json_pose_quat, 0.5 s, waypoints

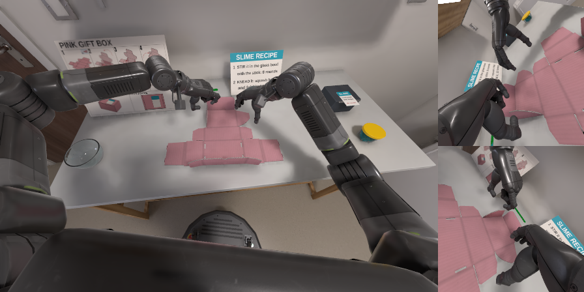R 526 -55 903, 2 3 -100, 69 73 4, 86, tips 15 -4 125, 21 98 125, 4 98 125, -13 98 122, -27 97 106. L 546 112 904, 21 0 -98, -45 89 -10, 26, tips 16 -18 107, 16 -75 108, 6 -44 74, -10 -40 66, -21 -39 60. Base. Head 6 54. Camera 103 9 1325, 52 6 -85, 10 -99 -1
{"right": {"position": [0.526, -0.055, 0.903], "rotation": [0.003, 0.369, 0.929, 0.018], "gripper": 0.086, "thumb": [0.015, -0.004, 0.125], "index": [0.021, 0.098, 0.125], "middle": [0.004, 0.098, 0.125], "ring": [-0.013, 0.098, 0.122], "little": [-0.027, 0.097, 0.106]}, "left": {"position": [0.546, 0.112, 0.904], "rotation": [0.103, -0.236, 0.966, -0.026], "gripper": 0.026, "thumb": [0.016, -0.018, 0.107], "index": [0.016, -0.075, 0.108], "middle": [0.006, -0.044, 0.074], "ring": [-0.010, -0.040, 0.066], "little": [-0.021, -0.039, 0.060]}, "base": [0.000, 0.000, 0.000], "head": [0.102, 0.937]}

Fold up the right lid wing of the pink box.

{"right": {"position": [0.548, -0.096, 0.925], "rotation": [0.012, 0.237, 0.970, 0.046], "middle": [0.004, 0.097, 0.126], "little": [-0.027, 0.098, 0.106]}, "left": {"position": [0.507, 0.104, 0.919], "rotation": [0.040, -0.515, 0.856, -0.009]}}
